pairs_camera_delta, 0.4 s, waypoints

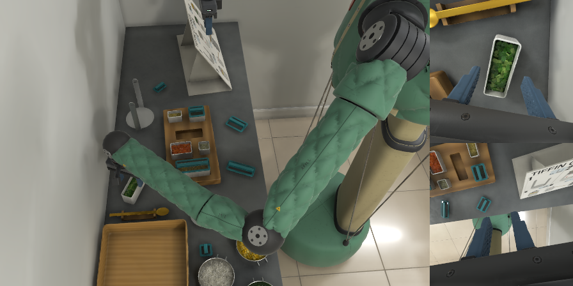R -23 -393 1300, 1 59 81, -14 -80 58, 30. L -291 129 1318, 1 59 81, -95 -26 20, 64. Base. Camera 2017, -1 -59 -81

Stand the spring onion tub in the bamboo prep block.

R: position x=+0 y=+0 z=+0 | L: position x=+3 y=+23 z=+33 rotation rx=+0.0 ry=-0.3 rz=-0.4 | base forward=+0 left=+0 turn_left=+0.0
